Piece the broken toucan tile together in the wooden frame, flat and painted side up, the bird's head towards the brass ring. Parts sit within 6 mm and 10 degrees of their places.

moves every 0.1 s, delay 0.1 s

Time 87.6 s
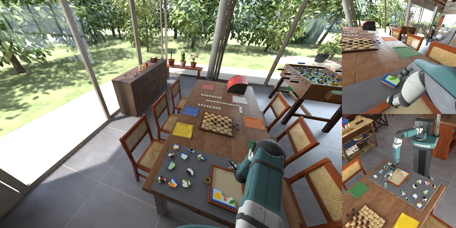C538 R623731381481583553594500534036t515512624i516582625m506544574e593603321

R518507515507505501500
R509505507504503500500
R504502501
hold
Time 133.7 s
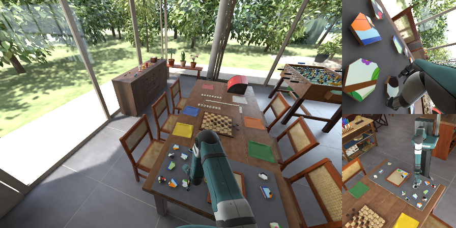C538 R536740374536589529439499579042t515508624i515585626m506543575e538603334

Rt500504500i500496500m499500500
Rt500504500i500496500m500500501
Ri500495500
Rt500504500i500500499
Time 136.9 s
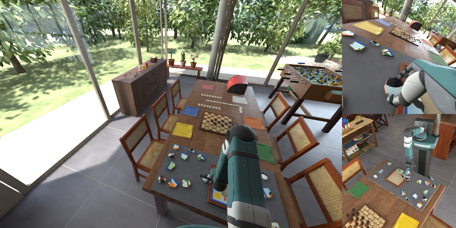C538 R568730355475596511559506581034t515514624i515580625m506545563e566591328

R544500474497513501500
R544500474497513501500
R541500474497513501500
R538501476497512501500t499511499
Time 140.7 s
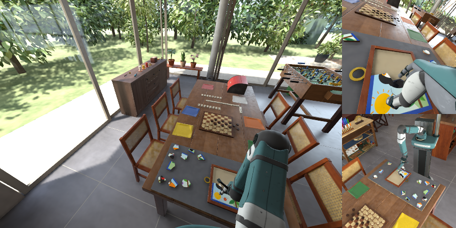C538 R587731338471595508578519559041t515510624i515588625m506544574e587588319

R438500515501474496500t500502500i500495500m500500501
R436500515501474496500t500501500i500499500m500500501
R436500515502474496500t500505500i500496500m500500499
R435500515502474496500t500501500i500498500m500500499
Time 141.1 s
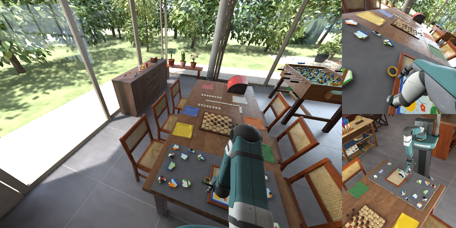C538 R563730343476597499553514584036t515512624i515583625m506544575e568589326

R435500515502474496500t500505500i500493500m500500498
R435500515503474496500t500498500i500501500m500500501
R435500514503475496500
R435500514503476497500
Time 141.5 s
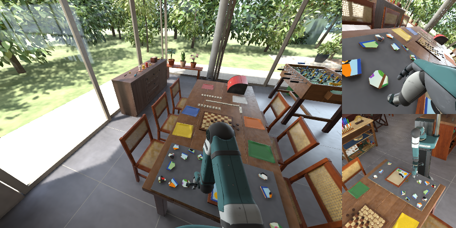C538 R537731349483598495518508598032t515515624i515579626m506544574e547589330

R435500514503477497500
R435500513504477497500t500499500
R435499512504478497500
R436499512504480497500
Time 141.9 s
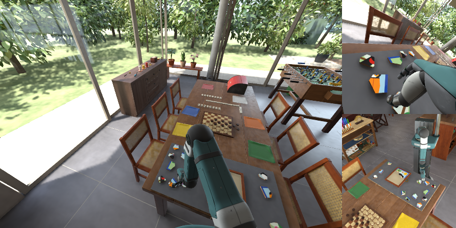C538 R511731355491599495485503599035t515513624i515581625m506544574e527589327

R440500512504482498500
R446501510504484498500
R456503508503487498500
R469505505502492499500
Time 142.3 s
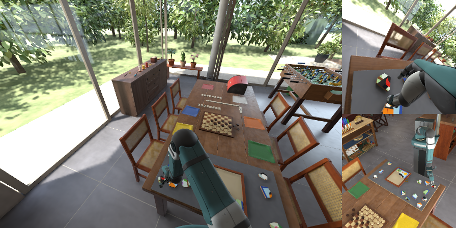C538 R488731360496600499461499592035t515512624i515581625m506544574e513591323

R483504502501496500500
hold
R499500500
hold
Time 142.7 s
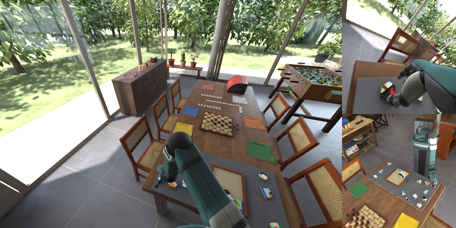C538 R482732361497600500455499590035t515512624i515581625m506544574e509594321

hold
hold
R501500500
R501500501
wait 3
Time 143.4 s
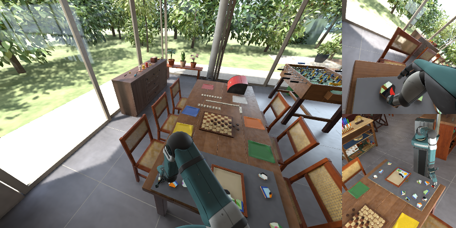C538 R482732361496600500456499590035t515512624i515581625m506544574e509594322

R500509500
R499518500501499500500
R499519500
R500515500t500501500
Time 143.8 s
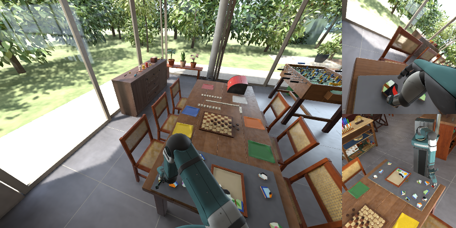C538 R482737361497600500455498589035t515512624i515581625m506544574e508597323

R501511499t500505500i500496500m500500499
R501507500i500495500m500500499
R500503500t500505500i500495500m499500500
Rt500504500i500495500m500500501
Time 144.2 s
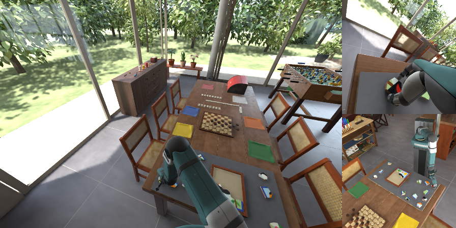C538 R482741361497600501455498589029t515516624i515577626m506544574e507602324

Rt500504500i500495500
Rt500500499i500499500
Rt500504499i500495499m500500499
Rt501508499i501492499m500500497
Rt501511499i501490498
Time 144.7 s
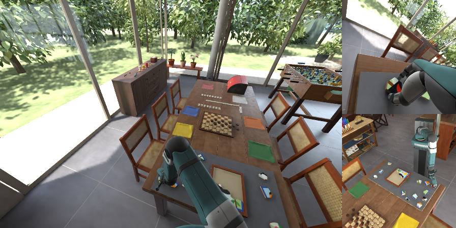C538 R482741361497600501455498589027t515518624i515575626m506544574e507602324

R500500500500499499500m500500497
R499500500502494496500t501511498i501489498m500500497
R499500499504488493500m500500497
R498500498508481489500m500500497
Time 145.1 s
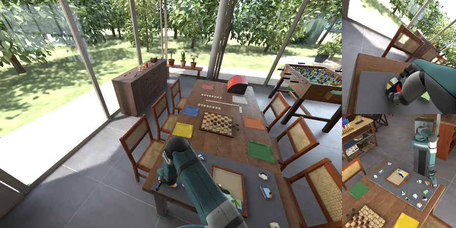C538 R482741361499600502452498588025t515519624i516574625m506544570e507602324

R498500497511476486500
R498501496513474485500t500511498m500500497
R498501496515475486500
R499502496518475487500m500500497
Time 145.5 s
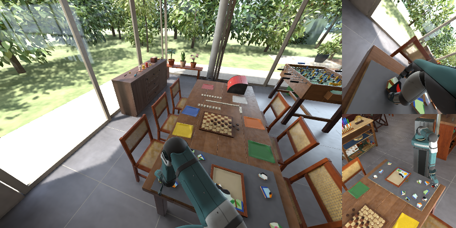C538 R482741360514597519426498567025t516519624i515574625m506544567e505603323

R499502496520476488500
R500502496519480490500
R500502497516485493500t500508499i501492499m500501499
R501501498510492496500t500503500i500497500m500501500
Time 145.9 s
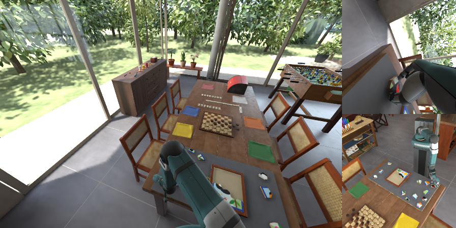C538 R482741360519585549408498539025t516519624i515574625m506544564e502607322

Rt500499500i500501500m500500501
Rt500497500i500503500
R500500500500500500500t500495500i500505500
Rt500494500i500505500m500499504
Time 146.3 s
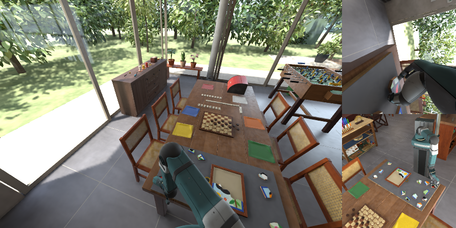C538 R482741360518579558405498532028t516517624i515576626m506544565e501609322

Rt500496500m500500506
Rt500499500m500500506
Rm500500505
R500499499
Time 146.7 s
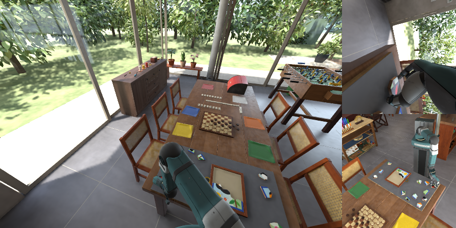C538 R482741360518579558405499532035t515513624i515581626m506544570e501609322

R500497499t500498500i500502500m500500502
R500490500499502502500
R501483501497505504500m500500501
R502486502493511510500
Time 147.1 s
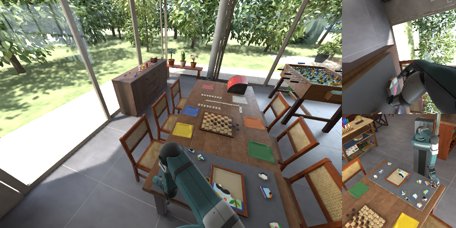C538 R482740360518580557406498533036t515512624i515582626m506543574e502608322

R504493502489518516500
R506498503485525522500
R507498503482530527500
R508498502482533529500
